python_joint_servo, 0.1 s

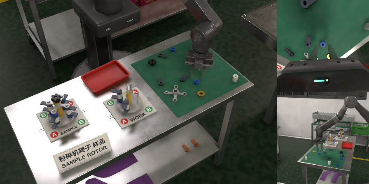R joints -14 62 64 0 54 61, 673 91 758, -1 0 -100, 73 69 0, 35. Torso joints 413. Base. Camera 1450 -664 1802, -59 35 -73, 54 84 -3
arm.servo_j([-0.252, 1.085, 1.125, 0.003, 0.935, 1.066])
arm.gripper.move(0.035)
torso.move(0.413)
base.move(0.000, 0.000, 0.000)

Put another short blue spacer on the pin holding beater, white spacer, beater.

arm.servo_j([-0.251, 1.091, 1.124, 0.003, 0.930, 1.065])
